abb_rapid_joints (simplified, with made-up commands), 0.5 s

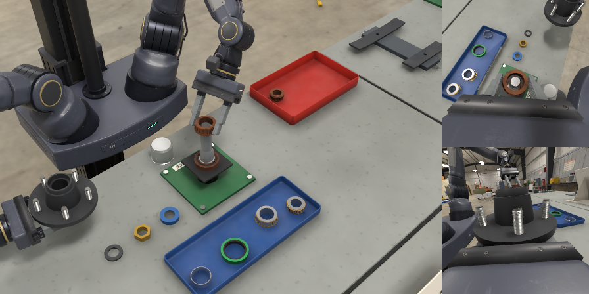R joints 70 44 32 92 35 90 46, 399 -315 114, 17 99 -1, 99 -17 -1, 77. L joints -38 20 -31 105 36 48 95, 465 39 189, 20 -61 -77, -95 -32 0, 54. Torso joints 494. Base. Camera 1170 -499 994, -55 45 -70, 64 76 -1
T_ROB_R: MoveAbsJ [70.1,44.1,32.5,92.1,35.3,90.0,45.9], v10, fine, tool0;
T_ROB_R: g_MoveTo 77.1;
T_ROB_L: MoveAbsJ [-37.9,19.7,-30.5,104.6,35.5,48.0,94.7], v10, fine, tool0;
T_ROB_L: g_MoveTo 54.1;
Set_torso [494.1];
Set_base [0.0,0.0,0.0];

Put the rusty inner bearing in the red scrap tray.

T_ROB_R: MoveAbsJ [70.2,44.2,32.7,92.1,35.9,90.7,45.9], v20, fine, tool0;
T_ROB_R: g_MoveTo 67.2;
T_ROB_L: MoveAbsJ [-37.5,7.8,-36.9,106.3,25.7,51.6,102.7], v200, fine, tool0;
T_ROB_L: g_MoveTo 44.2;
Set_torso [495.0];
Set_base [0.0,0.1,0.0];
